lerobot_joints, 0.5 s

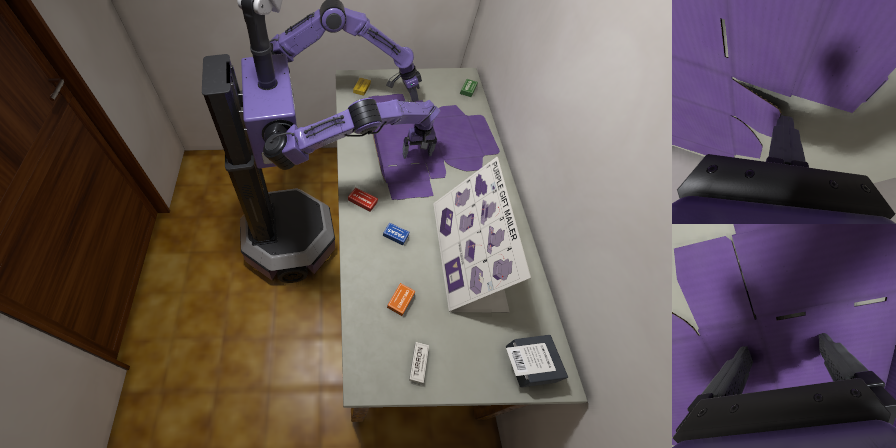R joints 119 6 31 70 -16 -70 -37, 598 -120 15, 0 0 -100, -100 5 0, 94. L joints 128 -1 6 76 12 -37 14, 665 177 37, 34 -12 -93, -2 99 -14, 0. Torso joints 618. Base. Camera 114 -1143 1193, 7 53 -85, 99 -16 -1
{"right_j1.pos": 119.1, "right_j2.pos": 5.9, "right_j3.pos": 30.8, "right_j4.pos": 69.9, "right_j5.pos": -15.7, "right_j6.pos": -69.5, "right_j7.pos": -37.2, "right_grip.pos": 100, "left_j1.pos": 128.1, "left_j2.pos": -0.8, "left_j3.pos": 6.3, "left_j4.pos": 75.8, "left_j5.pos": 12.1, "left_j6.pos": -37.4, "left_j7.pos": 14.1, "left_grip.pos": 0, "t1.pos": 618.4, "forward.pos": 0.0, "left.pos": 0.0, "turn_left.pos": 0.0}

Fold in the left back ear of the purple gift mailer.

{"right_j1.pos": 117.6, "right_j2.pos": 5.6, "right_j3.pos": 30.4, "right_j4.pos": 69.9, "right_j5.pos": -16.7, "right_j6.pos": -67.7, "right_j7.pos": -38.0, "right_grip.pos": 100, "left_j1.pos": 129.2, "left_j2.pos": 4.5, "left_j3.pos": 15.2, "left_j4.pos": 73.4, "left_j5.pos": 16.6, "left_j6.pos": -43.4, "left_j7.pos": 12.0, "left_grip.pos": 0, "t1.pos": 617.3, "forward.pos": 0.0, "left.pos": 0.0, "turn_left.pos": 0.0}
